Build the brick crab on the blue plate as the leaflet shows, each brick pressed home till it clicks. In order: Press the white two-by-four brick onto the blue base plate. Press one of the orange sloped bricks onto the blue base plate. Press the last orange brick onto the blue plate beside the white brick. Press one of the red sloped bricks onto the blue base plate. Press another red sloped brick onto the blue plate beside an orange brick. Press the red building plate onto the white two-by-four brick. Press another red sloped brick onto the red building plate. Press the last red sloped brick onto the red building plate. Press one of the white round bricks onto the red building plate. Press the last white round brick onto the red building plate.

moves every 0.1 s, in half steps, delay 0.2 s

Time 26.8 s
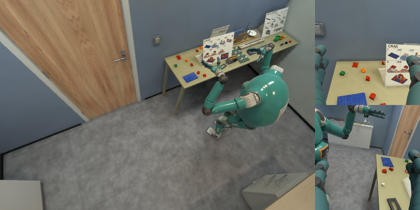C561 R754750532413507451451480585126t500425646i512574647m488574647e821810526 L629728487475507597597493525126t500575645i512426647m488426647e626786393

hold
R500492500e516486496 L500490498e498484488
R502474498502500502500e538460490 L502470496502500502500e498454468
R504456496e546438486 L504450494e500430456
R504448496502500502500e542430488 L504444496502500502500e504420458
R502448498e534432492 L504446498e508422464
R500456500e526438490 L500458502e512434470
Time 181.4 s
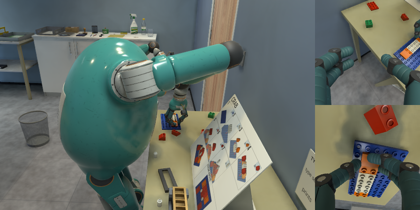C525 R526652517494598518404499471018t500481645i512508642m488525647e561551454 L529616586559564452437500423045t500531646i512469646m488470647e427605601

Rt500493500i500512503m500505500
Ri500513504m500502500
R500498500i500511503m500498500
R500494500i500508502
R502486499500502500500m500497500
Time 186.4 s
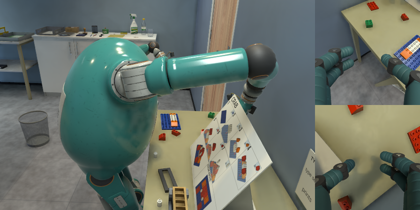C525 R588636483485596525568492573041t500470645i512528647m488529647e567544409 L530616586559564452437500423045t500531646i512469646m488470647e427605601

R501504477501538502500e492482481
R502504474501538502500e491478482
R505504470501538502500e490480481
R508502464501538502500e489480479
R515504456501538502500
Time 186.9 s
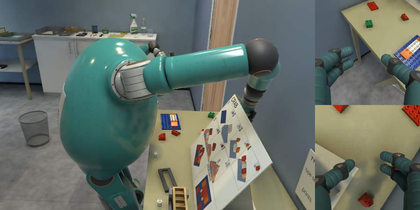C525 R589637476493596529590494544041t500470645i512528647m488529647e565539403 L529616586559564452437500423045t500531646i512469646m488470647e427605601

R521506450500538500500
R530506441500538500500
R537506433502536499500e486506453
R539510434501532497500e486510453
R535512443500526496500e490516460
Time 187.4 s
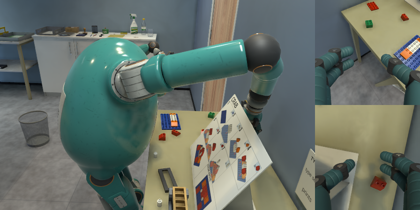C525 R595639463503595530599494509041t500470645i512528647m488529647e561537394 L529616586559564452437500423045t500531646i512469646m488470647e427605601

R525512462499516498500e494518472
R516512478499508498500e498516483
R507506492499504498500
R501506497
hold
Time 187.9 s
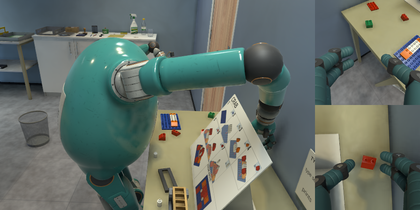C525 R602641451510595529599492492041t500470645i512528647m488529647e560541387 L529616586559564452437500423045t500531646i512469646m488470647e427605601

hold
R503522501
R505542502502500499500
R504546503
R501534502
